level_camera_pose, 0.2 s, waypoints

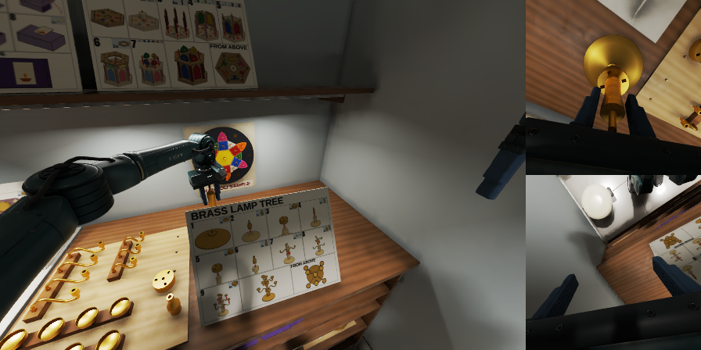R 406 150 222, 0 100 -1, -100 0 2, 110. L -186 385 511, 0 100 1, -82 0 -57, 38. Base. Head 1 29. Camera 566, 0 49 87, 100 0 0
R601538306500600499400500502110 L454596378500600501418500443038 B500500500 E500500

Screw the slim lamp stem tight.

R601537306 L454596378500600501418500443044
